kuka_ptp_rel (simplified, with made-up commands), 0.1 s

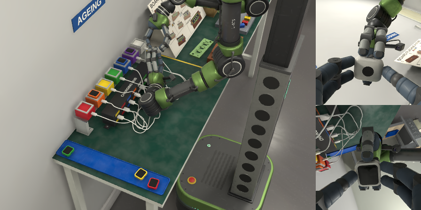R joints -29 -9 112 32 -57 -137, 365 128 249, -29 81 -51, -95 -16 28, 33, tips 0 -25 146, 12 25 147, -12 25 146. L joints 33 -13 76 79 -108 -99, 357 146 237, 37 -72 59, -13 -67 -74, 39, tips 0 28 145, 12 -28 147, -12 -28 146. Torso joints 827. Base. Camera -214 1330 1292, 30 -63 -72, -90 -43 0

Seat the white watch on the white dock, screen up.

R: PTP_REL {A1 -0.04, A2 0.04, A3 0.00, A4 -0.05, A5 -0.01, A6 0.07}
R: GRIP(17.8)
L: GRIP(42.2)
L: SET_thumb({thumb_x 0.0, thumb_y 1.3, thumb_z 0.0})
L: SET_index({index_x 0.0, index_y -2.2, index_z 0.0})
L: SET_middle({middle_x 0.0, middle_y -2.2, middle_z 0.0})
